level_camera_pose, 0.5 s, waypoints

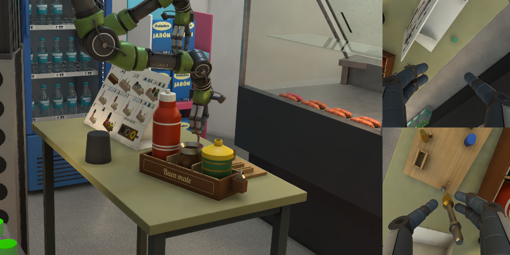R 53 559 1922, -5 99 -12, -37 -13 -92, 28, tips 0 -23 145, 12 23 147, -12 22 146. L -19 324 2184, 0 100 0, 35 0 94, 64, tips 0 41 146, 12 -40 147, -12 -40 147. Base. Camera 666, 1 28 96, 100 -5 0
R513640731495599488463487408028t500500500i500500500m500500500 L495581796500600500535500594064t500500500i500500500m500500500 B500500500

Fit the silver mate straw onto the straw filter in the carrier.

R513640731495599488463487408017t500506500i500493500m500494500
